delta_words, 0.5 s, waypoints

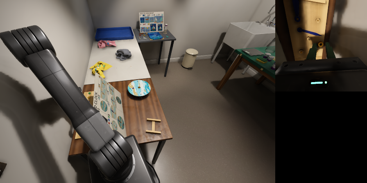R -417 736 457, -22 98 -4, -92 -22 -33, 26. Base. Camera 775, 0 73 68, 100 0 0

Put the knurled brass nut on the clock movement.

R down 10 away 1 tipaway 0 close 4 B500500500
